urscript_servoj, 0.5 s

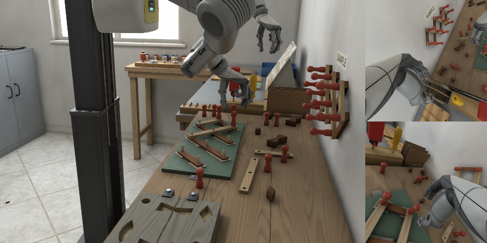R joints 62 45 -115 130 -6 -70 104, 434 -64 947, 7 1 -100, 89 46 7, 59, tips 12 13 134, 25 88 135, 7 88 135, -11 43 71. L joints 39 73 -47 129 64 -54 19, 562 249 1108, 0 0 -100, -71 71 0, 46, tips 13 -20 134, 26 -82 135, 6 -81 135, -11 -43 71. Torso joints 894. Camera 413 -1218 1275, -14 94 -33, 99 14 0
servoj([1.0768, 0.7917, -2.0110, 2.2745, -0.1026, -1.2250, 1.8192]) # right
rq_move(110) # right
set_thumb([0.012, 0.013, 0.134]) # right
set_index([0.025, 0.088, 0.135]) # right
set_middle([0.007, 0.088, 0.135]) # right
set_ring([-0.011, 0.043, 0.071]) # right
servoj([0.6762, 1.2679, -0.8189, 2.2440, 1.1194, -0.9371, 0.3386]) # left
rq_move(143) # left
set_thumb([0.013, -0.020, 0.134]) # left
set_index([0.026, -0.082, 0.135]) # left
set_middle([0.006, -0.081, 0.135]) # left
set_ring([-0.011, -0.043, 0.071]) # left
set_torso([0.894])

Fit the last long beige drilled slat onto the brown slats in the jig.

servoj([1.0551, 1.0798, -2.0059, 2.3639, -0.1055, -1.1966, 1.9248]) # right
rq_move(94) # right
set_thumb([0.012, 0.010, 0.134]) # right
set_index([0.025, 0.091, 0.135]) # right
set_middle([0.007, 0.092, 0.135]) # right
set_ring([-0.011, 0.043, 0.072]) # right
servoj([0.6747, 1.2683, -0.8187, 2.2422, 1.1227, -0.9340, 0.3361]) # left
set_ring([-0.011, -0.044, 0.071]) # left
